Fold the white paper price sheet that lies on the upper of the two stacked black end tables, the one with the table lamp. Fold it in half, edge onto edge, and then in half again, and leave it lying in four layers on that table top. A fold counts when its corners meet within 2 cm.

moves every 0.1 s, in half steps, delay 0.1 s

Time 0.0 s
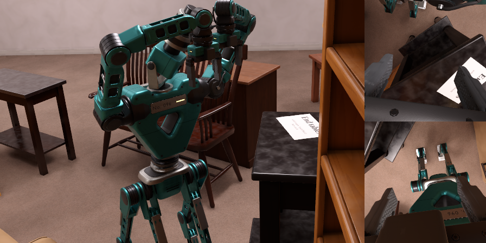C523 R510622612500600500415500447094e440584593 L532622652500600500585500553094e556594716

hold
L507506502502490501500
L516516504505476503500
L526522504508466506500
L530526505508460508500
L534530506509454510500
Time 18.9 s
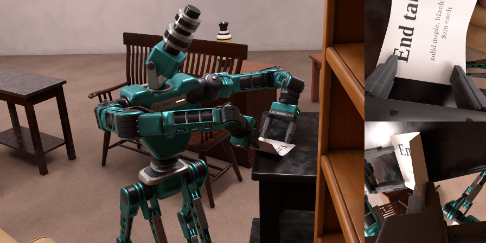C523 R548671586543571556458571443006e451632557 L568679610458572444420500560080e587655712

R509488510481500515500
R512484515476500518500
R512486515472502519500
R515490517474502519500
R515494517476500518509
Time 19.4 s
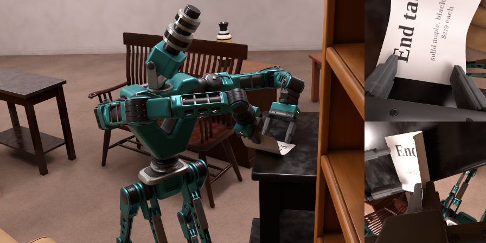C523 R551667589531586540448551431006e461621567 L568679610458572444420500560080e587655712

R515496517479500516500
R515496517485500512512
R515498519490500509500
R516498521493500506518
R518498522
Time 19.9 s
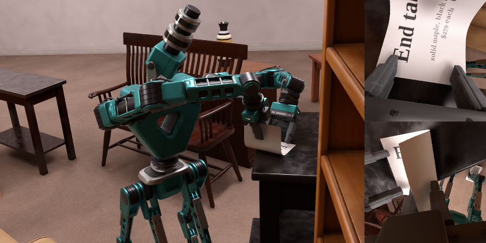C523 R555666594520595526443533425022e471617578 L568679610458572444420500560080e587655712

R520498524498500500521
R519500526e518496524
R519500526503500497517
R520502524507500494500
R518504522507500494508
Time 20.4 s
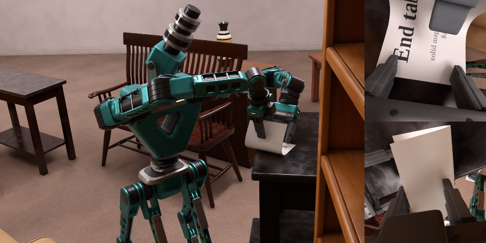C523 R560666601520594526443533425059e476618582 L568679610458572444420500560080e587655712

R516506521507500494500
R513508517507500494500
R512512514507500496500
R511516512505500497500
R509522512503500497500 L500500502502500500500
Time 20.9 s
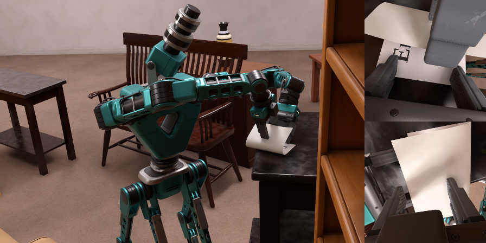C523 R564668606524591532445541427065e477621582 L568679610458572444420500560080e587655712

R509526510503500497500 L503496505503500497500
R506524507503500497500 L506490509507500494500
R503522505 L509486512512500491500
R503520503 L515486517514500490500
R503516503 L515488519516500490500
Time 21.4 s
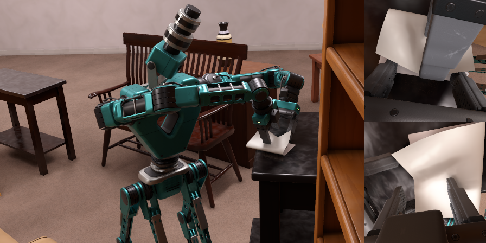C523 R565675608526590535446543428065e478624581 L570677612462578450420500560080e588655710

R500514502 L513492517514500488500
R500510500 L509494512512500491500
R500506500 L506496507
hold
hold
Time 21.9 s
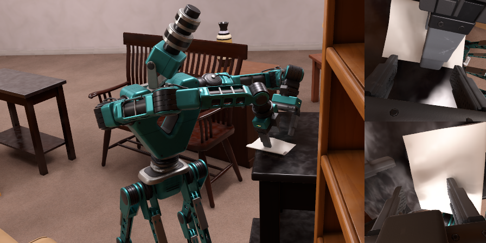C523 R566677609526590535445543428064e478625581 L573675615468585458420500560080e589655707

hold
L498482499
L497466497
L491476488498500500500
L484494479497500503500
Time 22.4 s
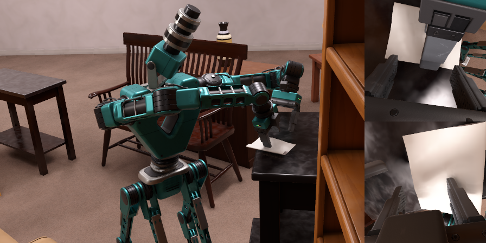C523 R566677609526590534445543428064e478625581 L572670614468584457420500560080e589656704

L483502475495500503500
L484508477495500503500
L490524486495500503500
L496536493497500503500
L500540498
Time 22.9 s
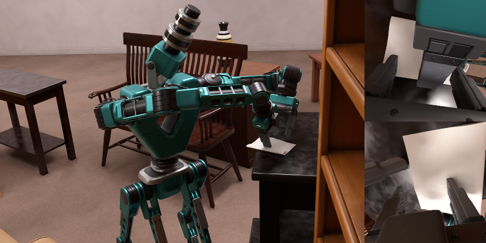C523 R566677609526590534445543428064e478625581 L568674610465582454420500560080e590658703

R500500498502500500487 L500538498
R500494492498500500500 L500522500498500500500
R500484485492500502477 L500506500
R502480477488502503500
R504482466486502503477
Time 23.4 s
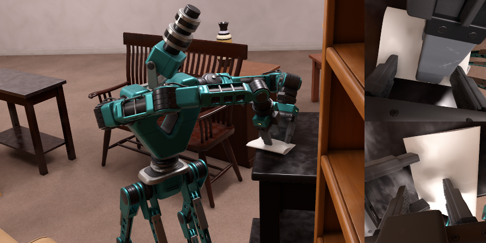C523 R566674606525592530444539427044e479623582 L568680609465581453420500560080e589658705

R506492451484504500500
R510502442479506499500
R514506443479504497500e505494513
R513508453483504496500
R509516471489504497500
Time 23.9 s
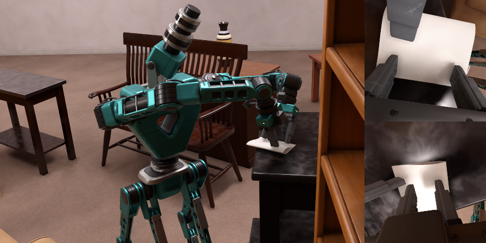C523 R568674593527595514442527423030e480622585 L568680609465581453420500560080e589658705

R505524488493502498500
R503528497496500499500
R502522500
R500496502
R494474508500500502500 L502504500502500500500
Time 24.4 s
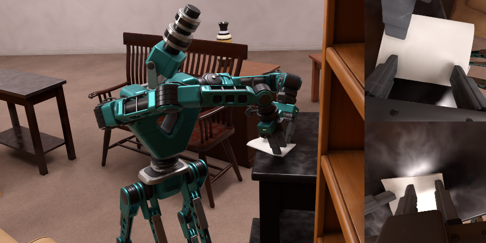C523 R569680590528596509442524423030e480624584 L568680609465581453420500560080e589658705

R477476522504498507500 L512506497505500497500
R463492540510496514500 L523506494511500493500
R458500548515494517500 L529506493512500491500
R460504545513494517500 L529506493510500491500
R472510530507496511500 L520506497507500494500
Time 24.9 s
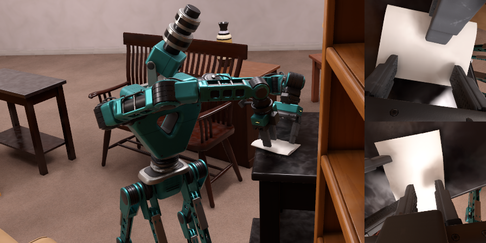C523 R561676599518597517442524422030e478620584 L573680608468585458420500560080e590659701

R489518513503500503500
R497524503
R500522500e500504498 L502500500502500500500
R500496498504500499500e496496499 L502480500504500499500e503490489
R499470494507498496505e488490493 L500454500503496497494
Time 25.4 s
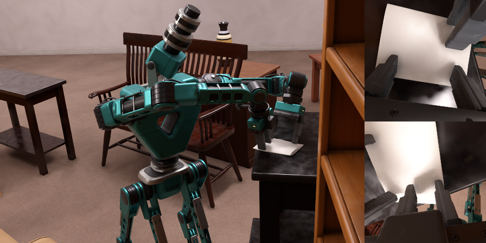C523 R558679602515597520441525423030e477620582 L575678608469587461420499560080e591659697

R492466484510500491500 L493448506505476495500
R483472473512500491510 L487456514509454494491
R472476462514500490500 L484468517511432495500
R461480450515500488505 L479478516512416497495
R452482442515500488500 L474492504510406499500
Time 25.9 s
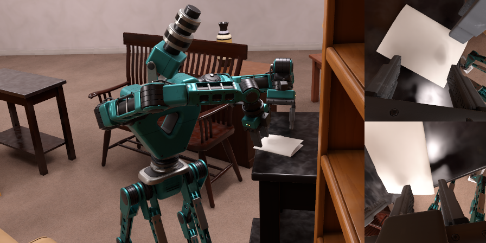C523 R552672593524592531445539427045e465619571 L571668611494591459401500515066e592654695

R449482439515500488505 L471504493509402502500
R454486441516500490500 L467510486507400502500
R458488447516500490500e441514461 L461512483507400502500e500462409
R463490458514500490500 L463516485505416503500e495442431
R467492469510500491500 L471518491503436503500e492452452
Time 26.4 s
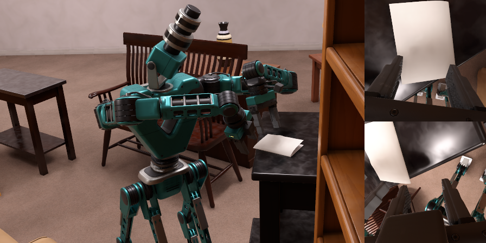C523 R540668579533584543449554433050e450622560 L562670608523593473422500437066e592650678

R478498479509500494500 L483528498501462504500e495474481
R486502487509498496500 L497540505500484502500e500490508
R490504494507500496500 L504542507e503496522
R491508496507500494500 L504538507e503502520
R490512494507500494500 L503526503e504504516
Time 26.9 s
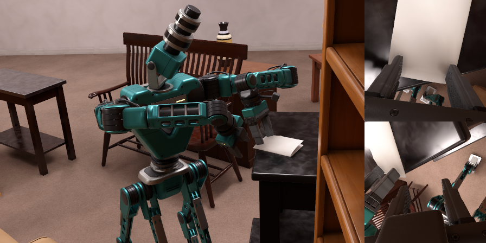C523 R535668575538578550453563438050e442626555 L560679608528594480440500420066e591642674

R492514494505500497500 Le501504504
R495516495505500497500 L502506500500506500500
R495520497505500497500 L501506498498512499500
R493518498505500497500 L500504494497524495500
R495518497503500497500 L502504491494536491500
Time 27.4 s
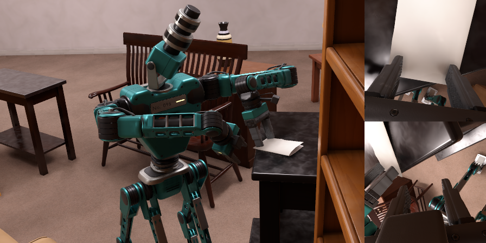C523 R533672574541573554456568442050e438631552 L560680608527593476435500424066e592643676

R497518497503500497500 L501504489490548492500
R496516499503500497500 L501504489487556491500
R498514499 L501504487483564492500
R500512500 L500504485482568492500
R501510504 L501504487480572495500
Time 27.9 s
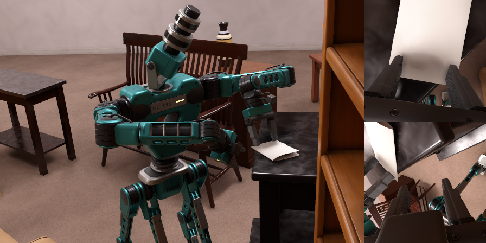C523 R532676573543571556457570443050e435635551 L560680605517587454406500465066e592646688

R503510505 L501504487479574499500
R508508508 L501504489478572502500
R512506514 L502504491478570503500
R514506515 L502504491483564506500
R514506515 L504504493485556508500
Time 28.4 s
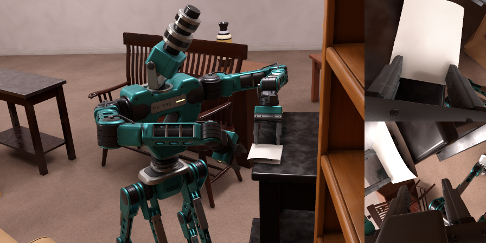C523 R534678576543571556457570443050e437636551 L560679603480575437405500530066e589650707

R512504514 L504504493485546508500
R509502512 L503504495489536507500
R506502507 L501504496495524503500
hold
hold
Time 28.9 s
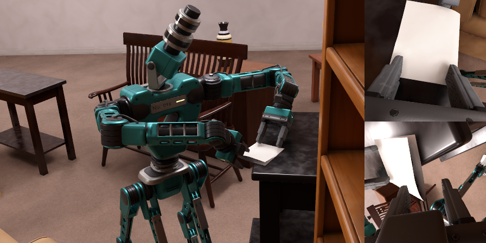C523 R536679579543571556457570443050e439636552 L561679601456568441420500560066e589652707

R508500515
R518500529502502500500
R521500536500504500500e514488507
R520500532500504500496e517484508
R516492521
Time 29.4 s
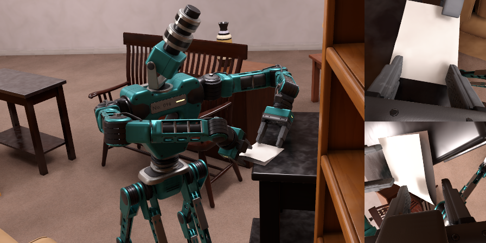C523 R540679586544571555456571444050e443634553 L561679601456568441420500560066e589652706

R511486510500500500490
R509480504 L501506498
R511482503500500500491 L503506495
R521490503499500502500 L506506490
R532500504497500503489 L507506488
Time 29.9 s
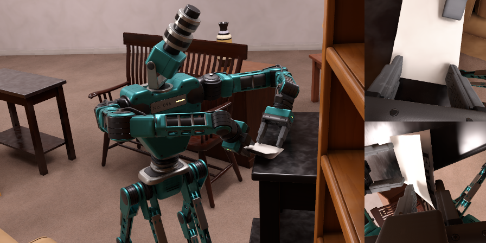C523 R544675588543571555456570444031e447632555 L561679600456568441420500560066e589652705

R538506505493500504500 L511506487
R540508502491500506490 L511506485
R532510498486500512490 L510506483
R522512497481500515495 L511506485
R514512497478502518500 L509506487
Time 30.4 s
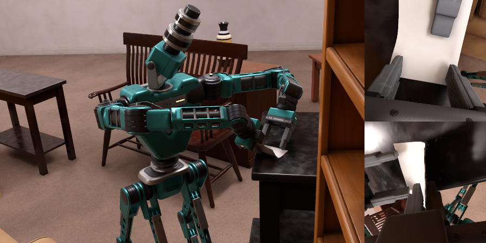C523 R552677588538579548451561438007e457631560 L563679597456568441420500560066e590653702

R510512498474502519500 L506506490
R508510498472500521500
R504508501472500521500e541468549
R503506503474500521500 L501506498
R502506501474500521500
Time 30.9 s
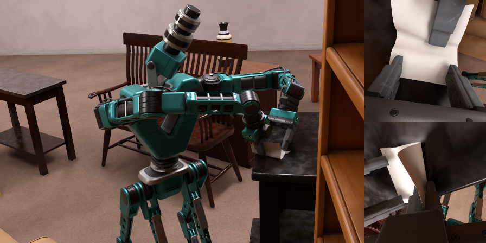C523 R554679588521594526441533426006e468623571 L564679596456568441420500560066e591653701

R502508500476500518500
R500506500478500518500
R500508498481500515500
R501508498486500512500
R499506494
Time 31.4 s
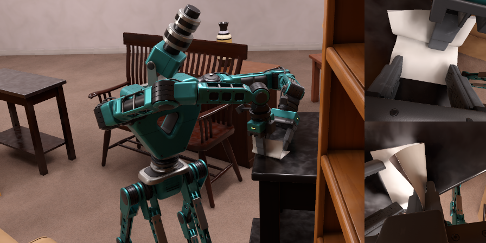C523 R554680588504600505438506422006e479621585 L564679596456568441420500560066e591653701

R496506491
R493506487
R490506486
R490506484
R490506486
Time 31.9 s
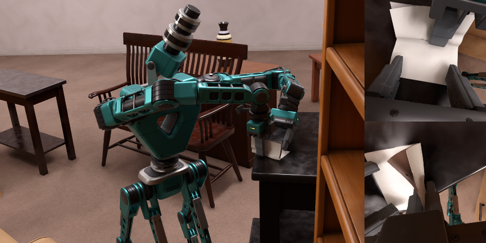C523 R552680586503600504438506422006e477620583 L564679595456568441420500560066e591653701

R491504488
R490502486500500500505
R492498485
R493494487501500498520
R496490493509500494500
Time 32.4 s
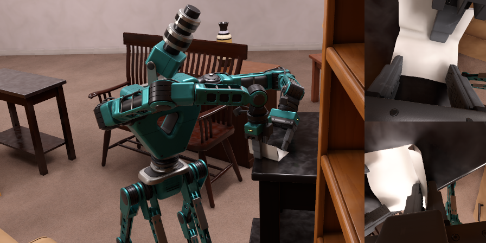C523 R551681584504600505438506422016e475620581 L564679595456568441420500560066e591653700

R502486500515500488523
R505480505521500484500
R506476507524500482515
R506478507524500482500
R506480507521500484500e475504475
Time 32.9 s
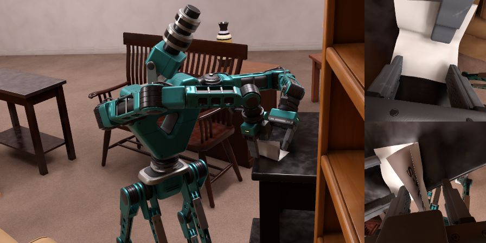C523 R551675584519595524441531425050e467620572 L564679595456568441420500560066e591653700

R503488505512500491500e484500487
Re495500495
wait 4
R502502500
hold
R502502500
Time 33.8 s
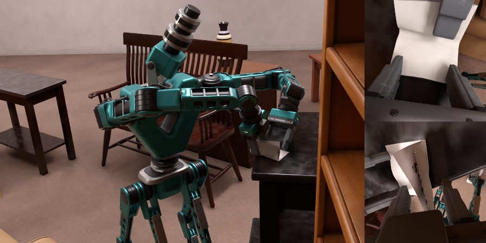C523 R552673585523593529442537427050e465620570 L564679595456568441420500560066e591653700

hold
hold
R506496507503500497506
R512492514505500497500
R513492517505500497500
R513492519505500497500
